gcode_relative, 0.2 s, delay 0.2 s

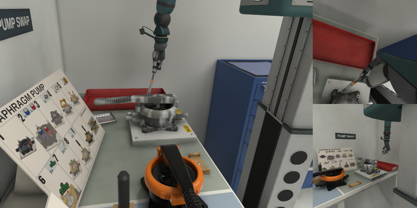R 435 -241 205, 20 57 -80, -26 -76 -60, 0, tips 15 44 122, 18 52 124, 6 45 63. Base. Camera 455 800 478, -3 -92 -39, -100 2 4

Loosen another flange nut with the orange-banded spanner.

G91 G1 X-3.7 Y2.8 Z-4.5 A0.0 B0.0 C-0.3 S0.0
